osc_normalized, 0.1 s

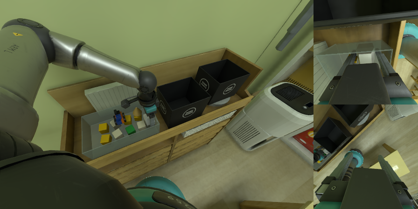R 450 -191 383, 0 0 -100, 0 -100 0, 80. L 325 162 44, 1 1 -100, -71 -71 -1, 61. Camera 81 28 502, 58 23 -78, 37 -93 0

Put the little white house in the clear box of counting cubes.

[0.000, 0.000, 0.000, 0.000, 0.000, 0.000, -1.00, 0.000, -0.001, 0.037, 0.000, 0.000, 0.000, -0.52]
